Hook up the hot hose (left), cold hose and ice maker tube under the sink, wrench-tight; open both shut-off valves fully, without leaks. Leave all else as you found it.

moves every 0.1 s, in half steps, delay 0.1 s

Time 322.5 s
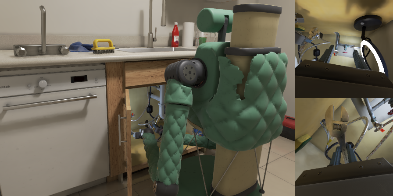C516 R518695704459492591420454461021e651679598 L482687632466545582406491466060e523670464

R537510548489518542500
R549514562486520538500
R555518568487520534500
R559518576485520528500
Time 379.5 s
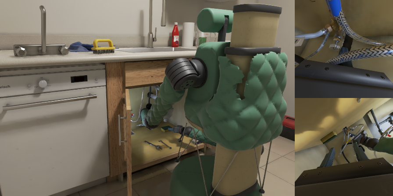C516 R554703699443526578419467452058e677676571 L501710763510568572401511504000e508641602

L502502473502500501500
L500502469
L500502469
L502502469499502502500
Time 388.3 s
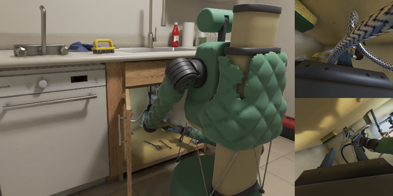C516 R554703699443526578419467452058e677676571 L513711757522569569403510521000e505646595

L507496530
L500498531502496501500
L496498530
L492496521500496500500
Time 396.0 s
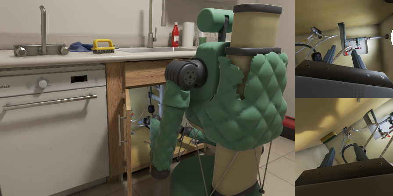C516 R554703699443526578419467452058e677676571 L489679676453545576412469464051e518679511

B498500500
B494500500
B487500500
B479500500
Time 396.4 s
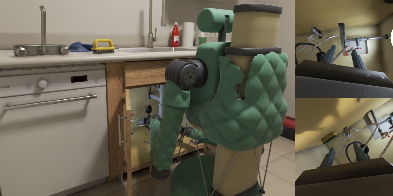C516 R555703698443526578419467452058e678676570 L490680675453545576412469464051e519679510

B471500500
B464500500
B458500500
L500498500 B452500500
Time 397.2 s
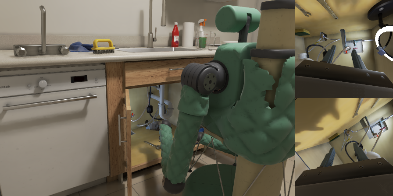C516 R572702669443526578419467452058e695676542 L507679647453545576412469464051e536679482

B429500500
B428500500
B424500500
B424500500
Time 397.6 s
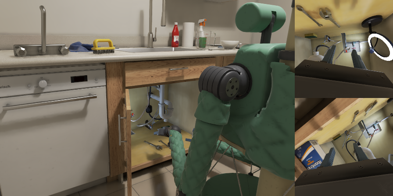C516 R587703645443526578419467452058e710676517 L522680623453545576412469464051e551679458

B423500500
B424499500
B426499500
B429500500
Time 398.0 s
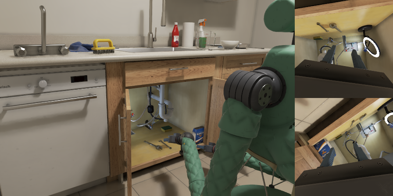C516 R604702618443526578419467452058e727676490 L539679596453545576412469464051e568679431

B431500500
B434500500
B439500500
B444500500
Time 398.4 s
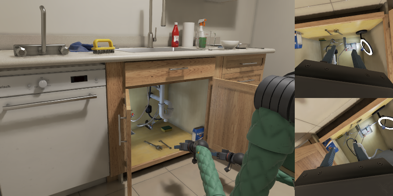C516 R619702594443526578419467452058e742676466 L554679571453545576412469464051e583679406

B449500500
B455500500
B461500500
B468500500
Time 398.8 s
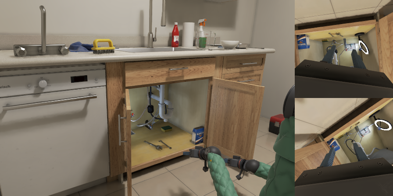C516 R630703575443526578419467452058e753676448 L565679553453545576412469464051e594679388

B475500500
B482500500
B491500500
hold
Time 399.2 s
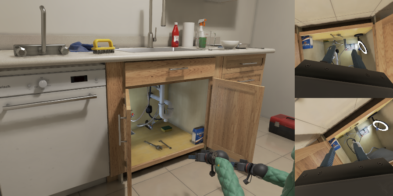C516 R636702566443526578419467452058e759676438 L571679544453545576412469464051e600679379

hold
hold
hold
hold
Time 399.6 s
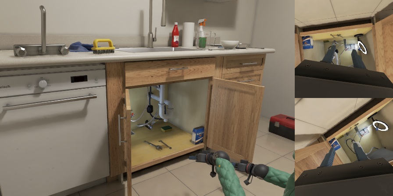C516 R636703565443526578419467452058e759676438 L571680543453545576412469464051e600679378

hold
hold
hold
hold
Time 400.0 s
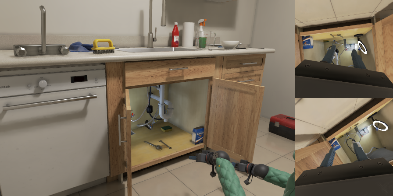C516 R636703565443526578419467452058e759676438 L571679543453545576412469464051e600679378

hold
hold
hold
hold
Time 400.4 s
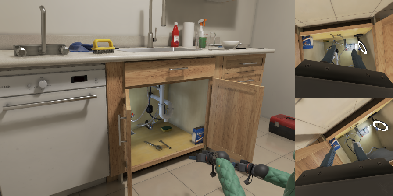C516 R636703565443526578419467452058e759676438 L571679543453545576412469464051e600679378

hold
hold
hold
hold
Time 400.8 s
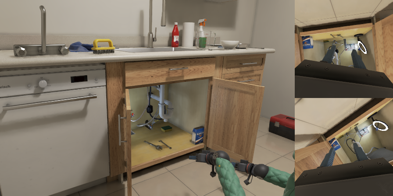C516 R636703565443526578419467452058e759676438 L571679543453545576412469464051e600679378

hold
L483492478498496496500
L464484455495494490503
L445478429489490484500
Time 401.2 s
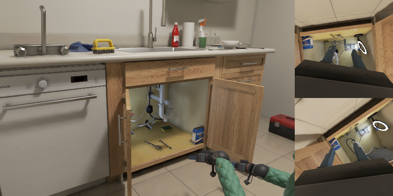C516 R636703565443526578419467452058e759676438 L570679542453546575412470463051e600679377

L433474413486486480500
L425472403486484477500e460488450
L424470401486484477500
L424470401485486479500
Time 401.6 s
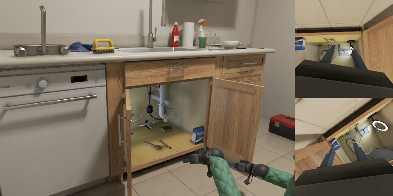C516 R636702565443526578419467451058e759676438 L558674525454558567412479458054e594677368

L427472404485486479504
L427470404485484479500
L426470402486484477505
L426470402486484477500
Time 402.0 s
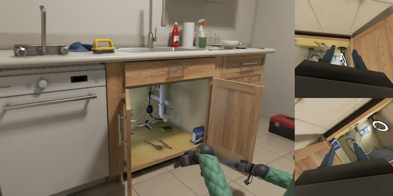C516 R636702565443526578419467451058e759676438 L542669505458572556414487451054e586674358

L427470404486486480500
L419468409489492484500
L413468420494500487500
L404468435502512492500
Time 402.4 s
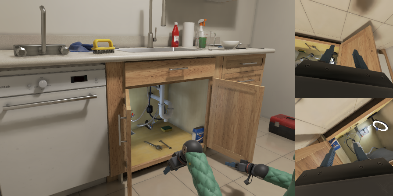C516 R636702565443526578419467451058e759676438 L527663485464581546417495444059e578669350

L398470452513524498500
L392468465519534504500
L392468470522538506500
L389464471525540508500e443444440
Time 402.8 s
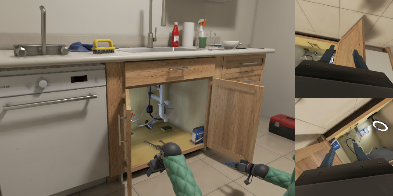C516 R636702565443526578419467451058e759676438 L506657474474579556410501457059e566660336

L395468472525538508500e452452455
L410470476521530508500
L439478482514522504500
L465486488508512502500
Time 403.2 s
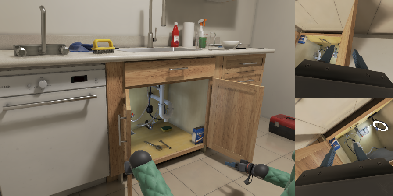C516 R636702565443526578419467452058e759676438 L485651468488568573402501483059e555649326

L486492496503506502500
hold
L500496500
hold
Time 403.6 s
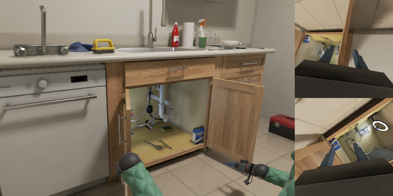C516 R636702565443526578419467452058e759676438 L480650467492565576401500489059e552647324

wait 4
L503496499
hold
hold
hold
L499496525
L497496552
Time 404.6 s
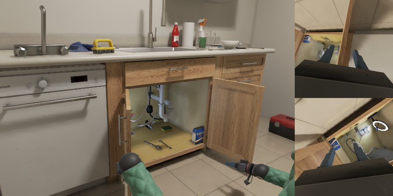C516 R636702565443526578419467452058e759676438 L480650467491565576401500489059e552647324

L496496568
L498496562
L498496538
hold
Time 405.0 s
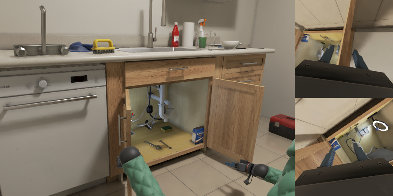C516 R636703565443526578419467452058e759676438 L479650480492565576401500489059e547648334

L502496501
L503496499502498501460
L503496499500498500460
L501496498500500500460
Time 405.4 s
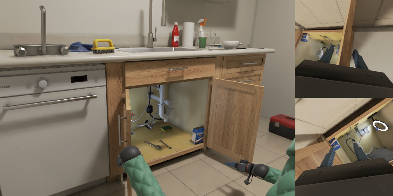C516 R636702565443526578419467452058e759676438 L479650480491564576401500488057e547648336

L500496500500500500460
L500498500500500500475
hold
hold
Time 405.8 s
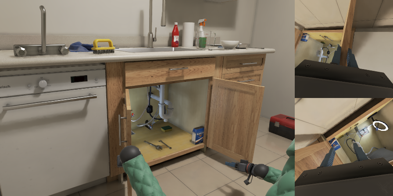C516 R636702565443526578419467452058e759676438 L479650480491565576401500488019e547648336

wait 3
L513496501500496500500e514512504
L528496503500492500500
L545496506500486500500
L552496510500484500500
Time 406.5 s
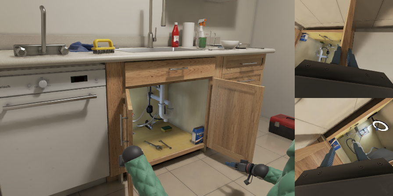C516 R636702565443526578419467452058e759676438 L481650481489565576401500485019e549650336

L558496512502482501500
L556496512502484501500
L557496514500482500500e554540523
L555496514500484500500
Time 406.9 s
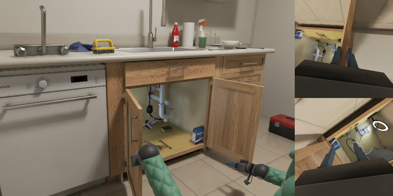C516 R636702565443526578419467452058e759676438 L492650483480564574404500473019e558656338

L552496515500484500500
L546496513500486500500
L533496508500490500500
L521496503500494500500
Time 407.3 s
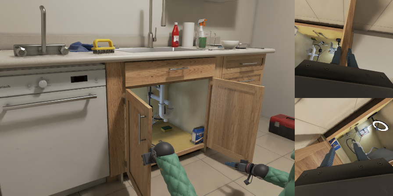C516 R636702565443526578419467452058e759676438 L502650487471564571407500462019e568663344

L511496497
L505496496500500500540
L503496495500500500540
L503496495500500500540
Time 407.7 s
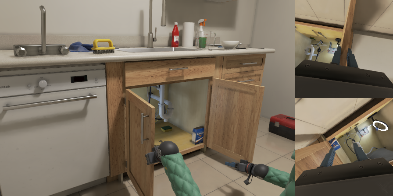C516 R636702565443526578419467452058e759676438 L505650488469564570408500460019e570665345

L502496497500500500527
hold
hold
L503496499
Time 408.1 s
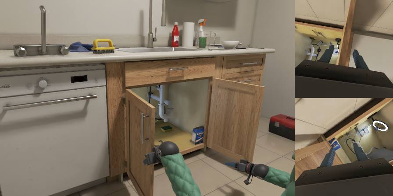C516 R636702565443526578419467452058e759676438 L505650487469565570408500460060e570665345

L508496486
L513498471
L521498454
L525496443
